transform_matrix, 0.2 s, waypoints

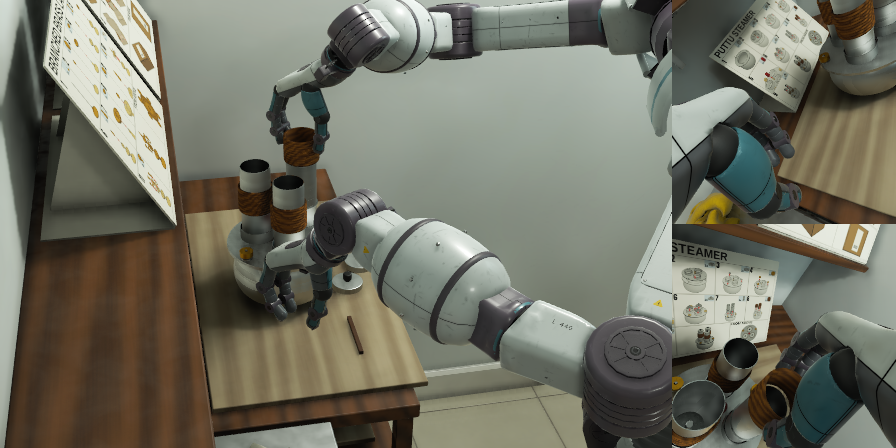R 711 -74 327, 0 0 -100, 85 -52 -1, 59, tips 21 17 153, 34 96 155, 9 97 155. L 660 304 205, 0 0 -100, -87 49 0, 33, tips 22 -31 153, 34 -84 155, 9 -84 154. Base. Camera 452 1608 1174, 10 -85 -52, -99 -12 1
right matrix: 0.525 0.851 -0.005 0.711 0.851 -0.525 0.004 -0.074 0.001 -0.006 -1.000 0.327; gripper: 0.059; thumb: 0.021 0.017 0.153; index: 0.034 0.096 0.155; middle: 0.009 0.097 0.155
left matrix: -0.487 -0.873 -0.002 0.660 -0.873 0.487 -0.001 0.304 0.002 0.002 -1.000 0.205; gripper: 0.033; thumb: 0.022 -0.031 0.153; index: 0.034 -0.084 0.155; middle: 0.009 -0.084 0.154
base: 0.000 0.000 0.000

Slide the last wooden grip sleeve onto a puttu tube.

right matrix: 0.525 0.851 -0.003 0.711 0.851 -0.525 0.006 -0.074 0.004 -0.005 -1.000 0.318; gripper: 0.045; thumb: 0.021 0.039 0.150; index: 0.033 0.086 0.153; middle: 0.009 0.085 0.152
left matrix: -0.487 -0.873 -0.004 0.660 -0.873 0.487 0.000 0.304 0.002 0.004 -1.000 0.205; index: 0.034 -0.085 0.155; middle: 0.009 -0.084 0.155
